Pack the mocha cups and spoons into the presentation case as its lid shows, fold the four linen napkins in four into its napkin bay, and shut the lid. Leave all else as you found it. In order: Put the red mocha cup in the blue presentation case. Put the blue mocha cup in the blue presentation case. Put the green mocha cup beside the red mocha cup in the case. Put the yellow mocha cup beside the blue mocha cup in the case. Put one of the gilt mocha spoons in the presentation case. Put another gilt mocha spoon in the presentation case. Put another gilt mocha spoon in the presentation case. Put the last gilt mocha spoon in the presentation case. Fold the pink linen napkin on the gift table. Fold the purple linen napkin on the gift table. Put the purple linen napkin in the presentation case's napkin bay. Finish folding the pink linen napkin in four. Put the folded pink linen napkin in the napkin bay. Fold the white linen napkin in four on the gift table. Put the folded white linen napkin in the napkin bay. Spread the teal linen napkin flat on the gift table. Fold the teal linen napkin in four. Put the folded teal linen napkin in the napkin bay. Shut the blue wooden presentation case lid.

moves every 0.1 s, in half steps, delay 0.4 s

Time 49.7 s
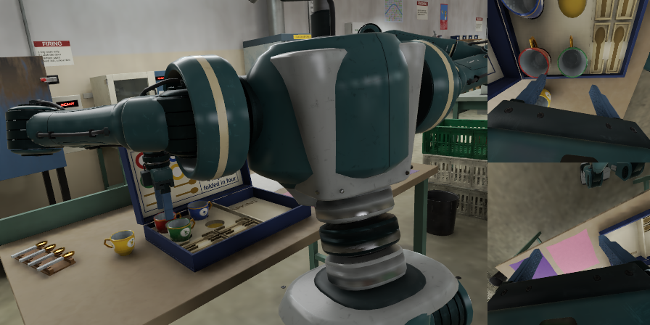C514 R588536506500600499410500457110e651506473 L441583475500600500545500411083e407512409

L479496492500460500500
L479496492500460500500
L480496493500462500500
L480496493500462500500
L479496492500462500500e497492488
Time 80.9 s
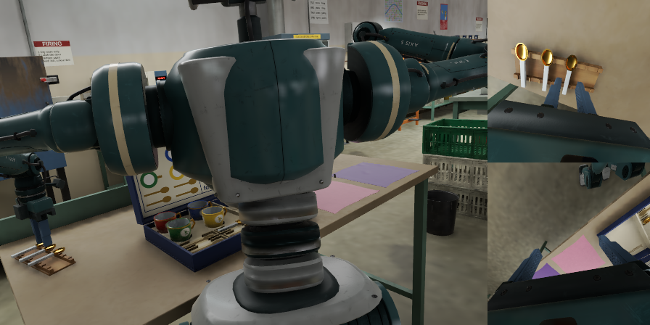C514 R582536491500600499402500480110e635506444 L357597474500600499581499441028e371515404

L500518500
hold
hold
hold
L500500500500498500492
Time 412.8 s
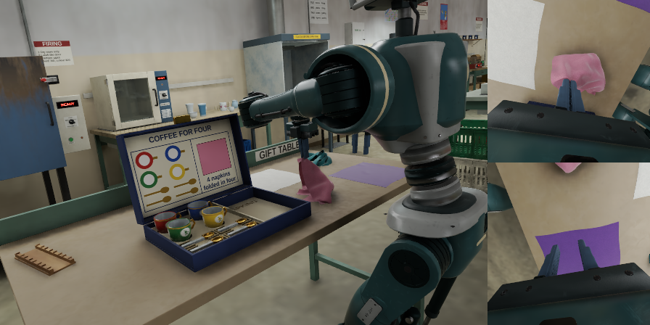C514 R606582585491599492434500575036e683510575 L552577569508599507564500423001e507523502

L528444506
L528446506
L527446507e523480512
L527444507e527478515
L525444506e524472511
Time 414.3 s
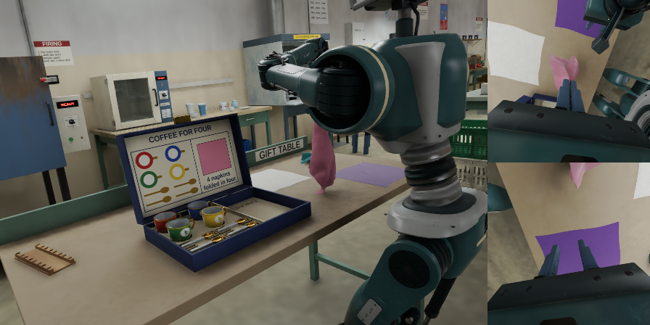C514 R606582585491599492434500575036e683510575 L570536574507600507564501423001e524497510

hold
hold
hold
L495506496
L492512494
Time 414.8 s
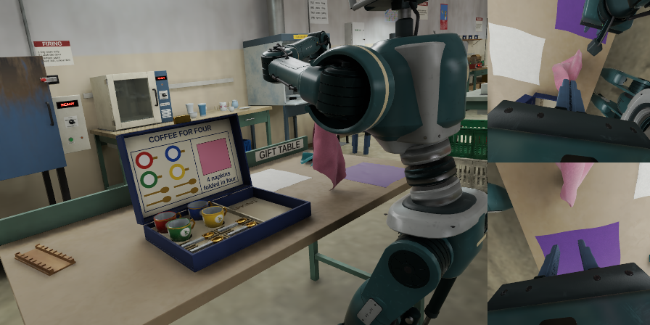C514 R606582585491599492434500575036e683510575 L571532574507600507564501423001e525493509

L486522489
L482532484
L477538481
L475538479498500499500
L475536479
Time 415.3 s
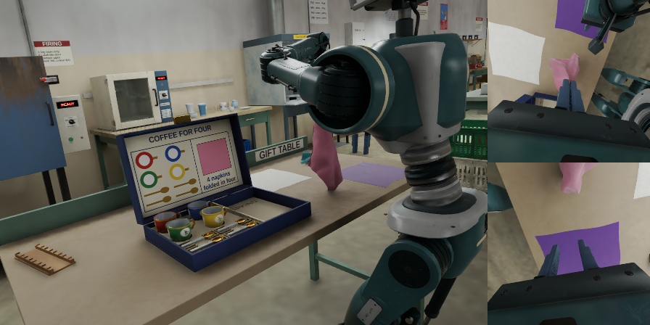C514 R606582585491599492434500575036e683510575 L570533573507600507564501423001e524494509

L475536479
L473534475
L472532474
L471530476
L469530475
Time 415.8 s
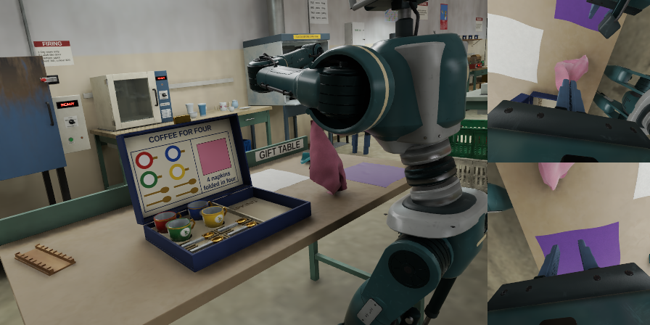C514 R606582585491599492434500575036e683510575 L564542568508599506564500423001e514500506

L470530473
L470530473
L469528475
L469528475
L470530473
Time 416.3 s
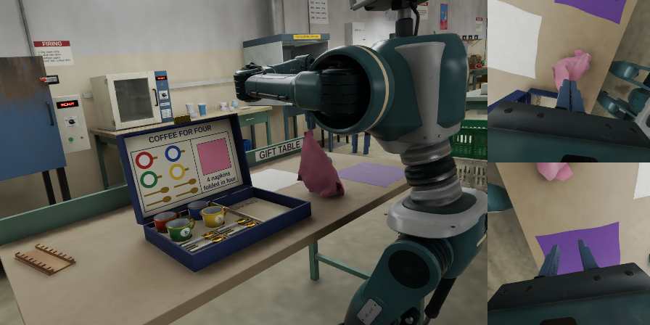C514 R606582585491599492434500575036e683510575 L556552561508599506564500423001e503505499

L470528473
L469526472
L469526472
L467526473
L467524473
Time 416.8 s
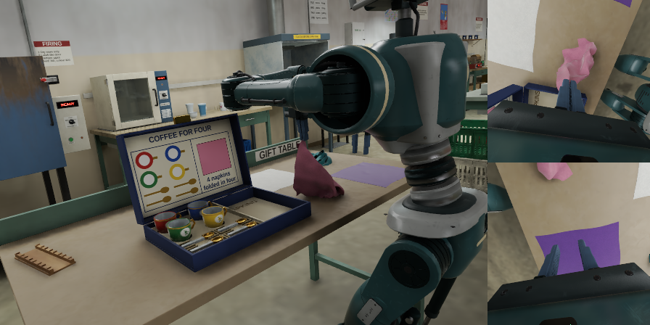C514 R606582585491599492434500575036e683510575 L549559555508599506564500423001e496509494

L469526472
L469526472
L469524472
L469522475
L477516481
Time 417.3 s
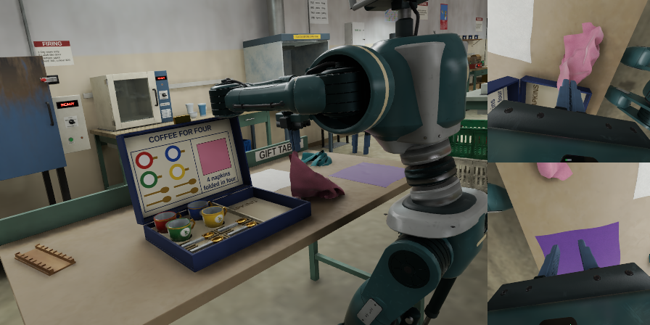C514 R606582585491599492434500575036e683510575 L540566547508599506564500423001e489513485

L487510488
L495506494
L498502499
hold
hold
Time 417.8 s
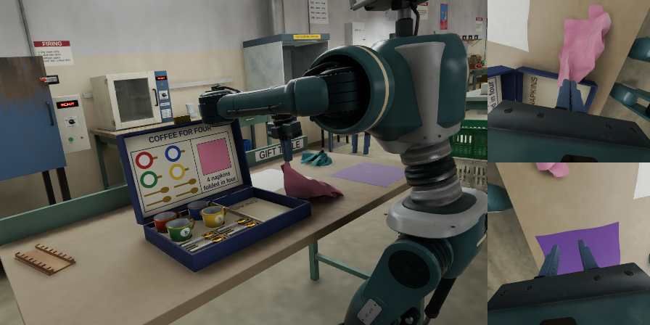C514 R606582585491599492434500575036e683510575 L533571541508599506564500423001e483516477

R491500498
R480500497
R461500496501500498500
R448500494502500497500e445484534
R439500492502500497500
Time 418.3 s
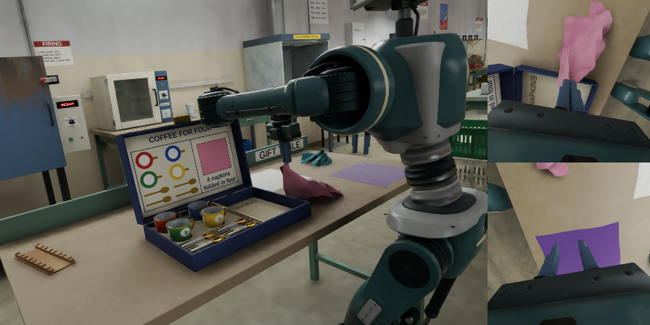C514 R606582585491599492434500575036e683510575 L532572540508599506563500423001e483516476

R436498492502500497500
R434500491502500497500
R434500491504500498500
R434500491504500498500
R440498493504500498500
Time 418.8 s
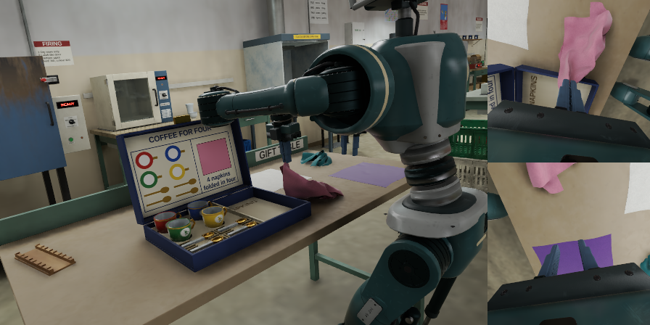C514 R593582583493600494434500575036e672508582 L532572540508599506564500423001e483516476

R455498494
R474500495
R487500498500500500500
hold
hold
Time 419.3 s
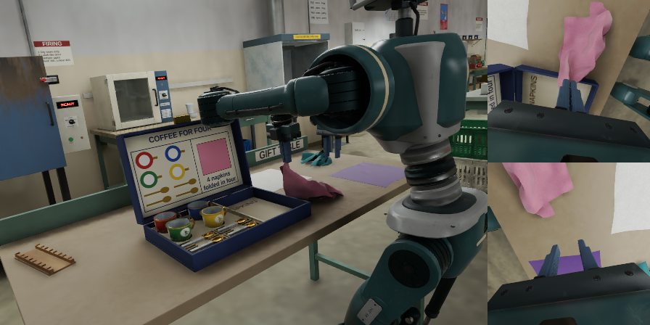C514 R577582581496600497434500575036e653506589 L532572540508599506564500423001e483516476

hold
R496506495500498500500
R490514490499496502500e489498502
R480526480495492504500
R471534471492490504500
R466540465492488504500
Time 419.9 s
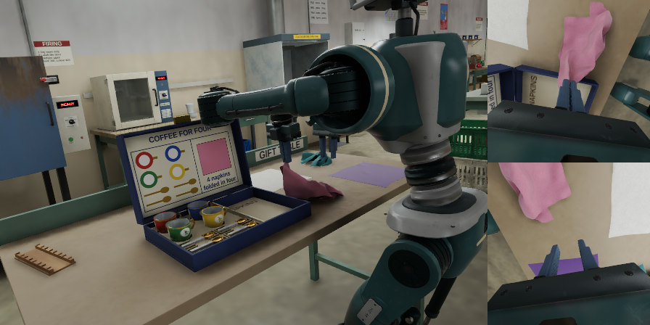C514 R574582581496600497434500575036e648506590 L532572540508599506564500423001e483516476

R465542464494488505500
R465542464494488505500
R466542462492488507500
R468542466494490505500
R471540471495492504500
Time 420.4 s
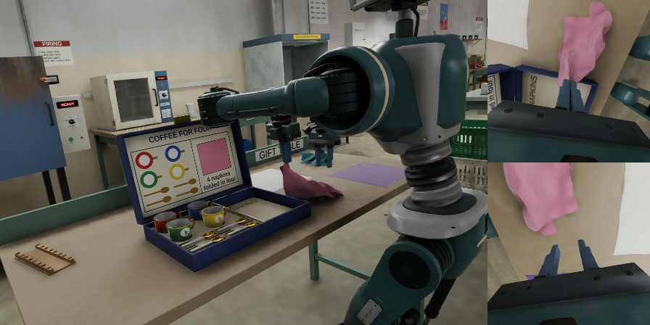C514 R568590574494599491428502569036e642509591 L532572540508599506564500423001e483517476

R477536478
R482534484499498502500
R487532488
R488528489
R492522494
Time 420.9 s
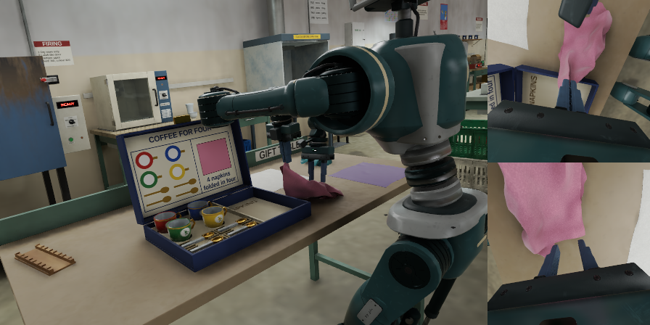C514 R560601565491598485422503562036e632516591 L532572540508599506564500423001e483517476

R497516498
R498510499
R500506500
R500504500
hold
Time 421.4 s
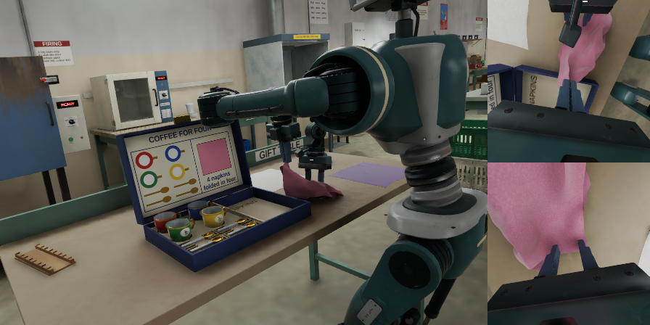C514 R557609563491598485422502562036e626521590 L532572540508599506564500423001e483517476

hold
R500502500498500499490
hold
R500504500500500500492
hold
R503504500500500500503
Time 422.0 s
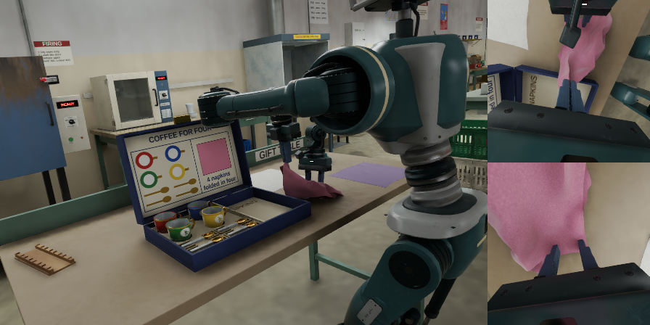C514 R556610562490598485422502562034e626521590 L532572540508599506564500423001e483517476

hold
R503504500498500499490
hold
hold
hold
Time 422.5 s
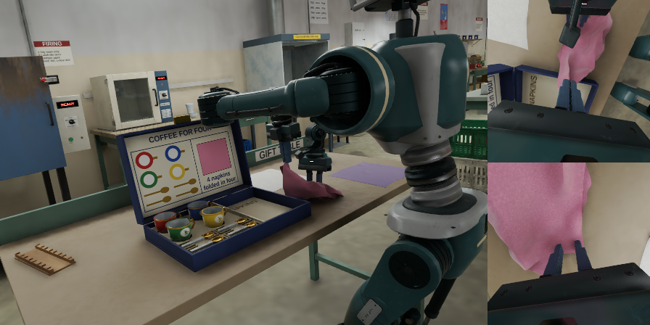C514 R556610562490598485422502562025e626522590 L532572540508599506564500423001e483517476

R501504498501500498493
R501504498501500498493
hold
R503502500498500499495
hold
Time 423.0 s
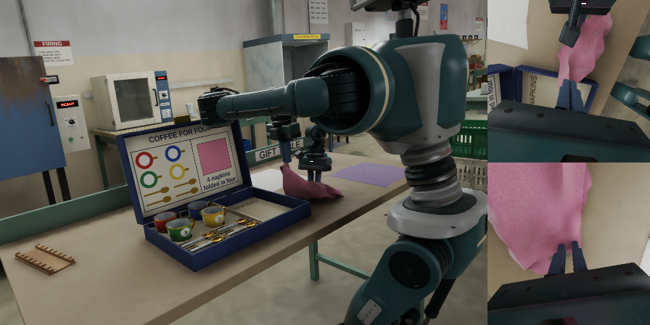C514 R556610563490598484422502562009e626522590 L532572540508599506564500423001e483517476

hold
R500502500
hold
hold
hold
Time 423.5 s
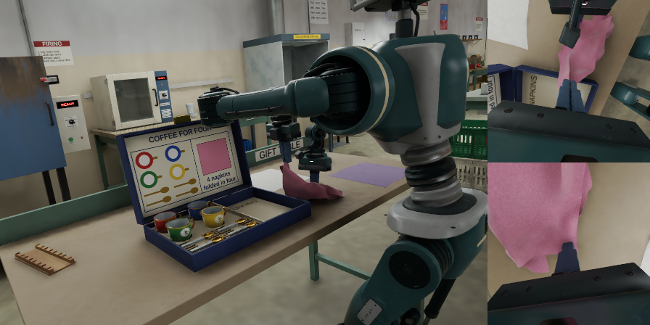C514 R556610562491598484422503562000e626521590 L532572540508599506564500423001e483517476

R500502500500500500538
hold
hold
hold
hold
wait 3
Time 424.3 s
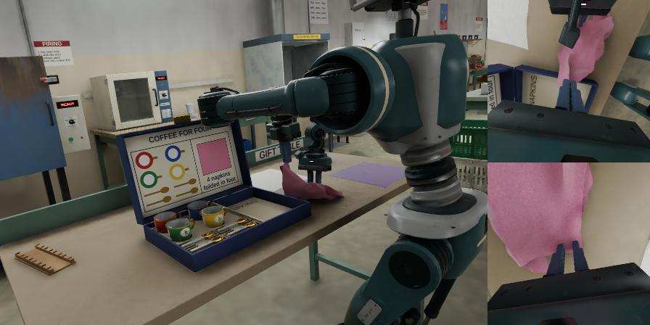C514 R556610562491598485422503562021e626522590 L532572540508599506564500423001e483517476

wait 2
R500504500500500500500e497492500
R500504500502500501500e496496499
R500504500504500501500e496498499
R503506500506500499500
hold
R503506500503500500500
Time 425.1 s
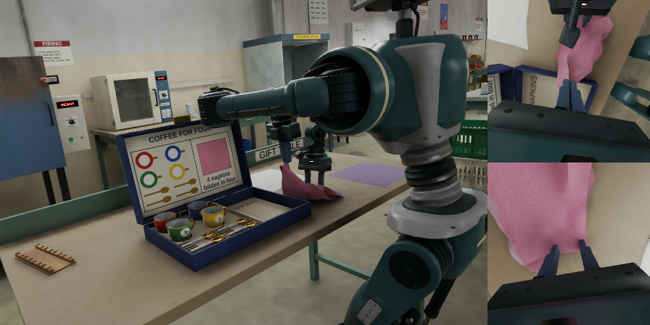C514 R556610562491598485422502562038e626521590 L532572540508599506564500423001e483516476

hold
hold
hold
hold
R502508501500500497490
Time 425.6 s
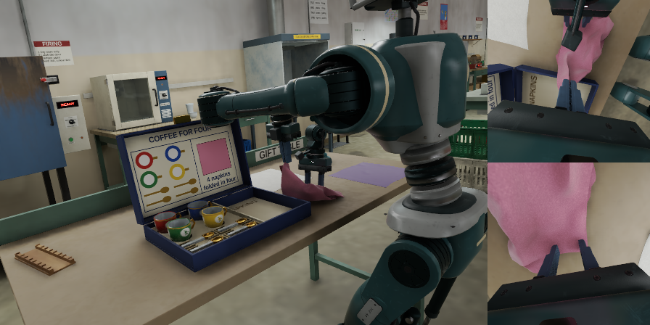C514 R556610562490599488422500562038e625520590 L532572540508599506564500423001e483516476

R502508501500500497490
R500508500498500499490
hold
R501508498500500500500
R503508500500500500497
hold
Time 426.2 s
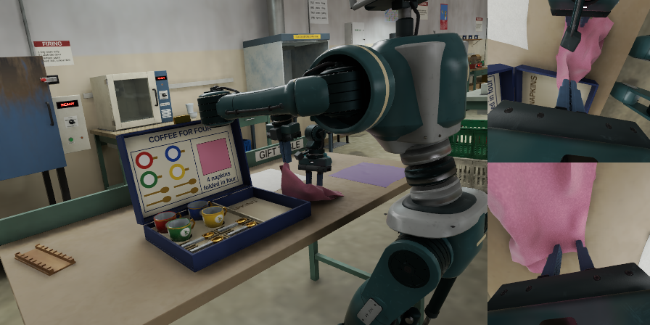C514 R556610562491599488422501562028e624520590 L532572540508599506564500423001e483516476

hold
R501508498500500500490
hold
R503508500500500500496
hold
